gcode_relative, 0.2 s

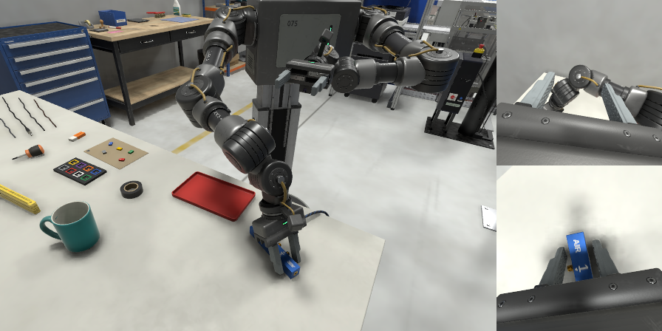R 728 -249 20, 39 15 -91, 37 -93 0, 42. L 509 -186 346, 76 -65 -4, -65 -76 0, 75. Camera 1089 -442 560, -79 21 -57, 23 97 3

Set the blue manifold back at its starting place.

T1 G91 G1 X0.1 Y0.0 Z-0.6 A0.0 B0.2 C0.0 S38.9
